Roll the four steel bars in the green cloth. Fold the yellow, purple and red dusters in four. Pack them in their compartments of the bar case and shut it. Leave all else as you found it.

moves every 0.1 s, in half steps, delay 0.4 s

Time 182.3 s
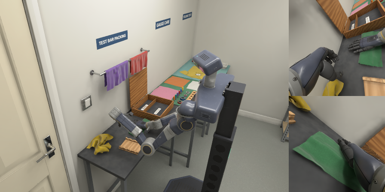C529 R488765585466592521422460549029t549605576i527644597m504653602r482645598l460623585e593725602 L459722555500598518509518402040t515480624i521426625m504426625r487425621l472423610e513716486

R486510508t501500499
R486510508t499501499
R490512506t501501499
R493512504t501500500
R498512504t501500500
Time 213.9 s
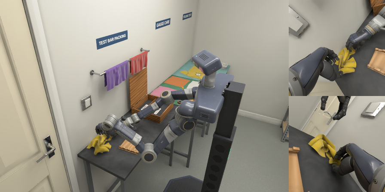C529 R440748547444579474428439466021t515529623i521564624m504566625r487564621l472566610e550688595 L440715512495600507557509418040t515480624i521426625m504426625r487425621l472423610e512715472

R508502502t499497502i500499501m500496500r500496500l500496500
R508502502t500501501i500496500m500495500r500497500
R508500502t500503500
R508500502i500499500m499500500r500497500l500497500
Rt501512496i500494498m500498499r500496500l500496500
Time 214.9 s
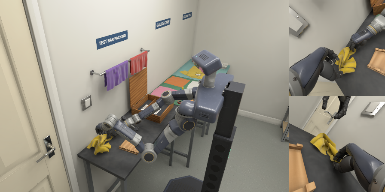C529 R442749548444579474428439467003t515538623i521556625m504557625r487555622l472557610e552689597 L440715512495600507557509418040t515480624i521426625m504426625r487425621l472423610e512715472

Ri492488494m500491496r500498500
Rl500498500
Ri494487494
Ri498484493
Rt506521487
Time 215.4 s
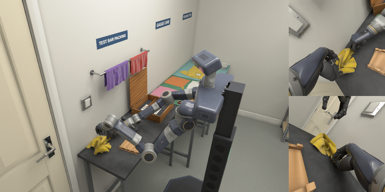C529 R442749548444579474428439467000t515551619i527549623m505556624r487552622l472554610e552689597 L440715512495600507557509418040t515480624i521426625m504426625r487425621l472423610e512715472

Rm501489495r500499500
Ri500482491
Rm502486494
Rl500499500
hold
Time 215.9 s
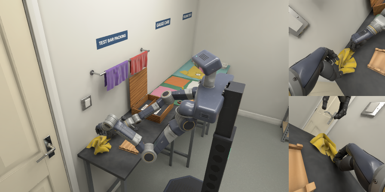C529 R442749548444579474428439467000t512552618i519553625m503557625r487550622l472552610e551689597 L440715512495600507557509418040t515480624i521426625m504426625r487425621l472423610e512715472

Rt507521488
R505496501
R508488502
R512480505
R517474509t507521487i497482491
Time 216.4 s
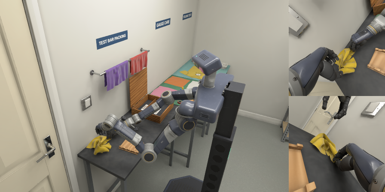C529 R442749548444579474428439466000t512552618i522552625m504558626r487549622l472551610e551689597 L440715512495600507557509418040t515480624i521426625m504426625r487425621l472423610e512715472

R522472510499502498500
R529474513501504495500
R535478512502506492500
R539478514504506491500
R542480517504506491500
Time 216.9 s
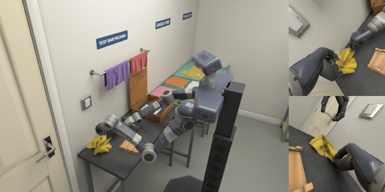C529 R443746549444579474429439466000t512553619i522552625m504558626r487549622l472551610e554689602 L440715512495600507557509418040t515480624i521426625m504426625r487425621l472423610e512715472

R542484520504506491500
R543488521504506491500
R542490520505508488500
R539494519505508488500
R539496519503508489500
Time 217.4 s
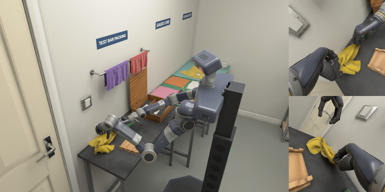C529 R452740553449583479423445469000t513553619i523552625m504558627r487549622l472551610e566702610 L440715512495600507557509418040t515480624i521426625m504426625r487425621l472423610e512715472

R538496522503508489500
R537498520503506489500
R532496516503506489500
R526498513502504492500
R519498509501502495500
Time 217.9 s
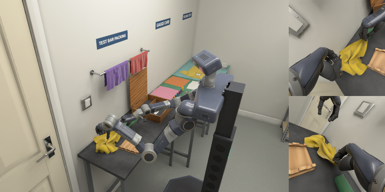C529 R463738559456589486415454473000t513553618i523552625m504558627r487549622l472551610e576709611 L440715512495600507557509418040t515480624i521426625m504426625r487425621l472423610e512715472

hold
hold
hold
hold
hold
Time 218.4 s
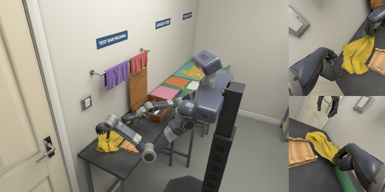C529 R470738564463592490411462476000t513553618i523552625m504558627r487549622l472551610e580711613 L440715512495600507557509418040t515480624i521426625m504426625r487425621l472423610e512715472

hold
R501500502
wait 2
R500490496500502500500 L500496496502498496500t500501500
R495482491501504502500 L498492492505496492500i500499500m500499500r500499500l500499500
R491474489 L494488485508496490500
R489468485499504503500 L493488481511494487500t500502500i500498500m500498500r500498500l500498500
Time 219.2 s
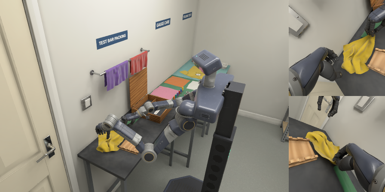C529 R470738564464593490411462476000t513553618i523552625m504558627r487549622l472551610e580711614 L440715512495600507557509418040t515480624i521426625m504426625r487425621l472423610e512715472

R488462484499504503500 L492486479512494486500
R487458482499506503500 L491486477513492483500t500503500i500498500m500498500r500498500l500498500
R487458482499506503500 L490486476513492483500t500502500
R487458482500504504500 L490488476513492483500t500502500i500498500m500498500r500498500l500498500
R488456484500504504500 L491488477513492483500
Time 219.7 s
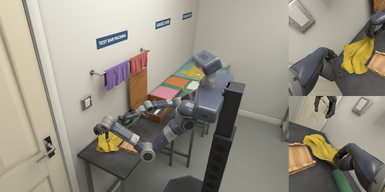C529 R468733561462592491410461478000t513553618i523552625m504558627r487549622l472551610e577710612 L439713508503599514561509421043t515482624i521424625m504424625r487423621l472422610e510712471

R490456483499506503500 L492488479513492483500t500502500i500498500m500498500r500498500l500498500
R491456480499506503500 L492490479513494483500
R492456482500506504500e473480490 L494492478513492483500t500502500i500498500m500498500r500498500l500498500
R492456482500508504500e473480490 L494492478513492483500
R493456481500508504500e473480486 L494494478513492483500t500502500i500498500m500498500r500498500l500498500
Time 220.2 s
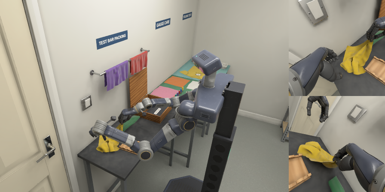C529 R463721556460591492411459482000t513553618i523552625m504558627r487549622l472551610e571707609 L436710502518595527568508427048t515485624i521422625m504422625r487421621l472419610e506707469

R493456481500508504500 L495496480513492483500
R493456481499508503500 L495498480514492485500t500502500i500498500m500498500r500498500l500498500
R495456480499510503500 L495500480515492486500
R495456480500510504500 L495498480517494485500t501502500i500498500m500498500
R493454481500508504500 L496500481518494487500
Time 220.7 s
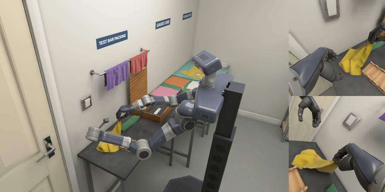C529 R460710551456590495411456488000t513553618i523552625m504558627r487549622l472551610e564702606 L434708497531586541574505433053t514487624i521419625m504419625r487418621l472416610e503703467

R494454482500508504500 L498502480518494487500t500502500i500498500m500498500r500498500l500499500
R497454483499508505500 L498500480518492487500m500499500
R498454485499508505500e476472484 L498500480518492487500t500502500i500498500m500499500l500498500
R499456487499510503500 L499502482518494487500m500499500
R499454487499510503500 L501502481518494487500t500502500m500498500r500499500
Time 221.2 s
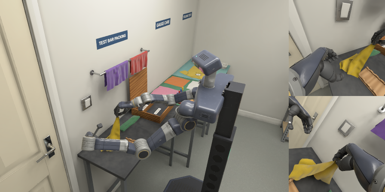C529 R458698545453588498412453496000t513553618i523552625m504558627r487549622l472551610e557697600 L432708492538573556579505439057t515489624i521417625m504417625r487417621l472414610e501700464

R500454488500510504500 L501502481516492488500
R502454487502510503500 L501502481516492488500t500502500i500499500m500498500r500498500l500499500
R506454487502510503500 L501502481518494487500m500499500
R509454488499512503500 L501502481518494487500t500502500i500498500m500499500r501498500l500498499
R509454488499512503500 L502504483518494487500t500501500m500499500
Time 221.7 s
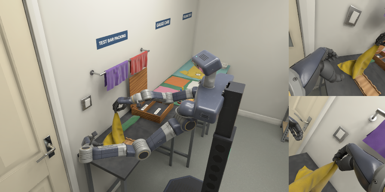C529 R456686541450587502413450504000t513553618i523552625m504558627r487549622l472551610e551690595 L431708487543557570583505445062t515492624i521415625m504415625r487415621l472412610e501697461

R510454485502512503500 L502504483518492487500t500502500i500498500m500498500r500498500
R512454486502512503500e484462477 L503506485518492487500t500501500
R515454486499512503500 L504506486518494487500t500502500i500498500l499496499
R516456488499512503500 L504506486516494488500t500501500m500499500r500499500
R515462489501510502500 L505504488515494489500t500501500
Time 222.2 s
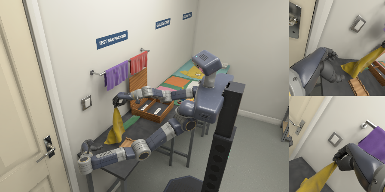C529 R457673538448585508416448512000t513553618i523552625m504558627r487549622l472551610e546683589 L431709482544539581587503451066t515494624i521413625m504413625r488412621l473413610e501695458

R513468490501508502500 L506504490511496491500l500498499
R511476496501506502500 L505502492509496495500
R508486498
hold
hold
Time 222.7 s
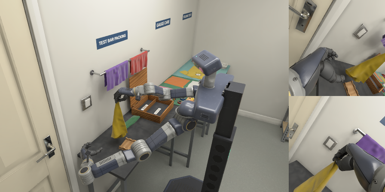C529 R460662534448584514418446520000t513553618i523552625m504558627r487549622l472551610e543674582 L430710478542520588590500457069t515495624i522411625m504411625r487411621l472409609e501692454

hold
hold
hold
L508496502
R504498502
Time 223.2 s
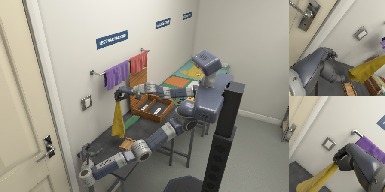C529 R461660534448584515419445522000t513553618i523552625m504558627r487549622l472551610e542672580 L430711477541517589591500458069t515495624i522411625m504411625r487411621l473412609e501692453

hold
L505496501
hold
hold
hold
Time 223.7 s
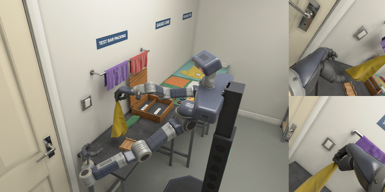C529 R461660534448584515419445522000t513553618i523552625m504558627r487549622l472551610e542672580 L430711477541518589591500458069t515495624i522411625m504411625r487411621l473412609e501693453

hold
hold
hold
hold
hold
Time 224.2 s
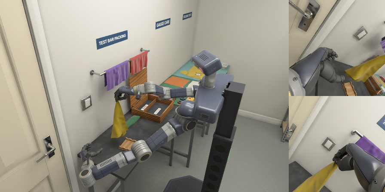C529 R461660534448584515419445522000t513553618i523552625m504558627r487549622l472551610e542672580 L431711477541517589591500458069t515495624i522411625m504411625r487411621l473412609e501693453

hold
hold
hold
hold
hold
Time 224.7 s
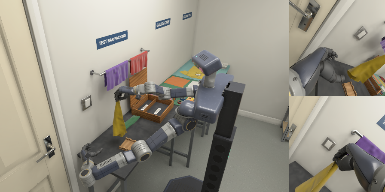C529 R461660534448584515419445522000t513553618i523552625m504558627r487549622l472551610e542672580 L431710477541518589591500458069t515495624i522411625m504411625r487411621l473412609e501693453

hold
hold
hold
hold
hold
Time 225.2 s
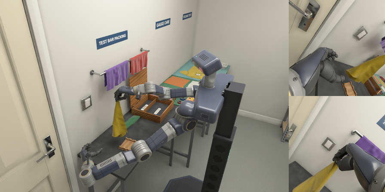C529 R461660534448584515419445522000t513553618i523552625m504558627r487549622l472551610e542672580 L431710477541518589591500458069t515495624i522411625m504411625r487411621l473412609e501693453

hold
hold
hold
hold
hold
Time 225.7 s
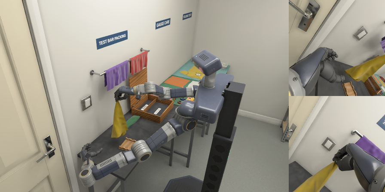C529 R461660534448584515419445522000t513553618i523552625m504558627r487549622l472551610e542672580 L431711477541518589591500458069t515495624i522411625m504411625r487411621l473412609e501693453

hold
hold
hold
hold
hold
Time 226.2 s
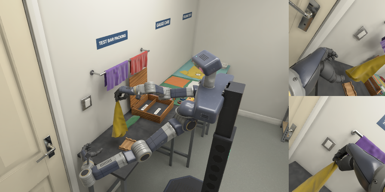C529 R461660534448584515419445522000t513553618i523552625m504558627r487549622l472551610e542672580 L431711477541518589591500458069t515495624i522411625m504411625r487411621l473412609e501693453

hold
hold
hold
hold
hold
